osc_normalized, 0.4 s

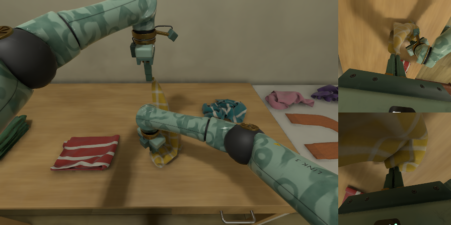R 473 69 847, 1 1 -100, -68 -73 -1, 3. L 598 72 1127, 0 0 -100, -100 -1 0, 2. Base. Head 0 45. Camera 137 0 1409, 71 0 -71, 0 -100 0

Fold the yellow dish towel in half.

[0.005, -0.021, 0.126, -0.011, 0.012, 0.078, 0.96, 0.000, 0.000, 0.000, 0.000, 0.000, 0.000, 0.96, 0.000, 0.000, 0.000, 0.000, 0.000]
